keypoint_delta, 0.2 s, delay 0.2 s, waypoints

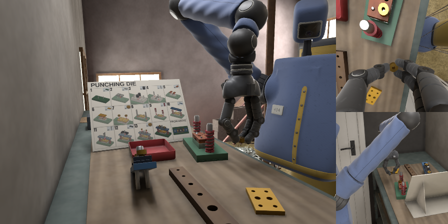R 207 179 662, 0 100 0, 94 0 34, 10, tips 0 -16 176, 15 17 178, -15 15 177. Camera 281, 0 15 99, 100 3 0

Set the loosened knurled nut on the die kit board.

R501564501508499502490499495t500516493i500484493m500488495
